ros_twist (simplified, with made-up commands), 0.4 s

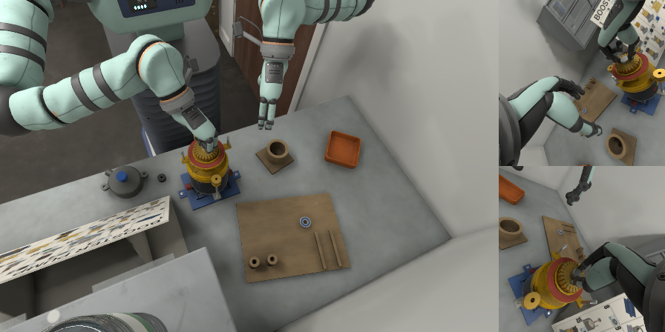R 489 -21 221, 0 0 -100, 92 39 0, 4, tips 12 27 104, 13 50 105, 5 37 58. L 480 120 271, -1 0 -100, -92 39 1, 64, tips 12 -1 105, 20 -78 106, 5 -77 105. Base. Camera 803 -100 760, -38 25 -89, 40 91 8

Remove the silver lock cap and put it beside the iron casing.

right_twist: {linear: {x: 0.000, y: 0.000, z: 0.036}, angular: {x: 0.00, y: 0.00, z: 0.00}}
right_gripper: {position: 0.000}
right_thumb: {thumb_x: 0.000, thumb_y: 0.000, thumb_z: 0.000}
right_index: {index_x: 0.000, index_y: 0.000, index_z: 0.000}
right_middle: {middle_x: 0.000, middle_y: 0.000, middle_z: -0.004}
left_twist: {linear: {x: -0.002, y: 0.000, z: 0.001}, angular: {x: 0.00, y: 0.00, z: 0.00}}
left_gripper: {position: 0.064}
left_thumb: {thumb_x: 0.000, thumb_y: 0.000, thumb_z: 0.000}
left_index: {index_x: 0.000, index_y: 0.000, index_z: 0.000}
left_middle: {middle_x: 0.000, middle_y: 0.000, middle_z: 0.000}
cmd_vel: {linear: {x: 0.000, y: 0.000}, angular: {z: 0.000}}
